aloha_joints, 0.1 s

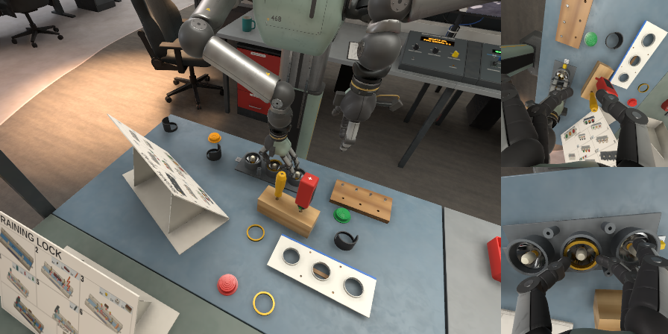R joints 79 -4 -112 90 -69 -6 94, 372 81 59, -8 0 -100, 0 100 0, 38, tips 0 -31 144, 23 78 145, 0 25 145, -23 78 145. L joints 127 53 -122 122 -77 18 -10, 446 278 316, 0 -1 -100, 97 26 -1, 35, tips 0 27 145, 23 -103 129, 0 -25 147, -23 -101 131. Torso joints 833. Base. Camera 1024 277 759, -62 -28 -73, -44 90 2
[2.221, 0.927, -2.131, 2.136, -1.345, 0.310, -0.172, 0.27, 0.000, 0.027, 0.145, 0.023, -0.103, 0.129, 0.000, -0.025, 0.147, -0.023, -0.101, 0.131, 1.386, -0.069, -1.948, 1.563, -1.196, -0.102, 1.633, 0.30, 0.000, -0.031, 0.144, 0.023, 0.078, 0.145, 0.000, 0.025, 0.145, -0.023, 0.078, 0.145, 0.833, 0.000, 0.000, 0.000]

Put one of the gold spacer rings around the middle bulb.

[2.220, 0.927, -2.131, 2.134, -1.345, 0.311, -0.173, 0.42, 0.000, 0.038, 0.145, 0.023, -0.103, 0.129, 0.000, -0.036, 0.147, -0.023, -0.103, 0.129, 1.384, -0.067, -1.950, 1.561, -1.192, -0.104, 1.628, 0.35, 0.000, -0.040, 0.145, 0.023, 0.098, 0.133, 0.000, 0.037, 0.146, -0.023, 0.098, 0.133, 0.833, 0.000, 0.000, 0.000]
